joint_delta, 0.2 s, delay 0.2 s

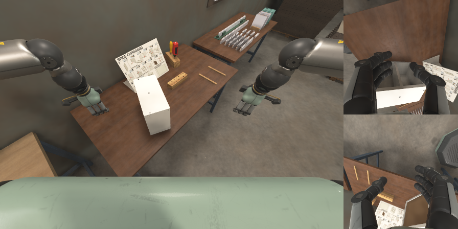R joints 118 62 -125 120 -71 -8 -9, 503 -351 334, 25 -9 -97, -86 43 -26, 63, tips 0 -41 145, 23 40 147, 0 40 147, -23 39 147. L joints 116 63 -122 120 -73 -8 -9, 495 355 330, 22 8 -97, 87 44 23, 40, tips 0 30 145, 23 -28 147, 0 -28 146, -23 -28 147. Torso joints 897. Base. Head 0 57. Camera 124 0 830, 54 0 -84, 0 -100 0

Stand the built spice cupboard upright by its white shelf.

R495501502500501496499499t500500500m500500500r500500500 L495501504500499497499501t500500500i500501500m500499500r500500500 T463 B500500500
